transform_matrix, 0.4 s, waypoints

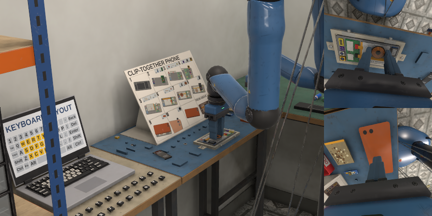R 332 -264 60, 0 0 -100, -100 1 0, 0. L 330 56 33, 0 0 -100, 0 100 0, 35. Base. Camera -528 1428 706, 60 -73 -33, -78 -62 -3
right matrix: -0.006 -1.000 -0.003 0.332 -1.000 0.006 -0.001 -0.264 0.001 0.003 -1.000 0.060; gripper: 0.000
left matrix: -1.000 0.001 -0.002 0.330 0.001 1.000 0.004 0.056 0.002 0.004 -1.000 0.033; gripper: 0.035
base: 0.000 0.000 0.000

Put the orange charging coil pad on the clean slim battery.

left matrix: -1.000 0.005 -0.002 0.330 0.005 1.000 0.002 0.056 0.002 0.002 -1.000 0.029; gripper: 0.030
